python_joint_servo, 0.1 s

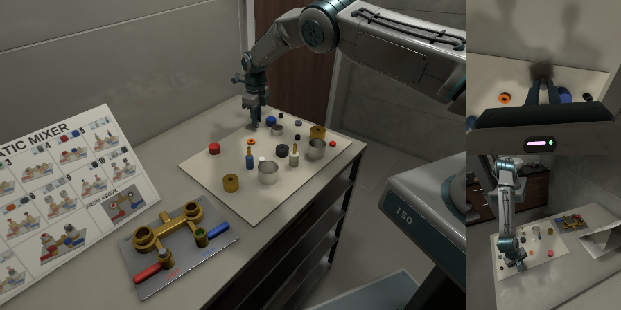R joints 70 74 -15 52 18 55 -32, 217 -666 36, 1 -1 -100, -80 -60 0, 16. Torso joints 605. Base. Camera 542 142 571, -21 -76 -62, -94 32 -8
arm.servo_j([1.227, 1.287, -0.266, 0.914, 0.316, 0.965, -0.558])
arm.gripper.move(0.016)
torso.move(0.605)
base.move(0.000, 0.000, 0.000)

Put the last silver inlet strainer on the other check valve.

arm.servo_j([1.199, 1.224, -0.274, 0.993, 0.321, 0.952, -0.555])
arm.gripper.move(0.000)
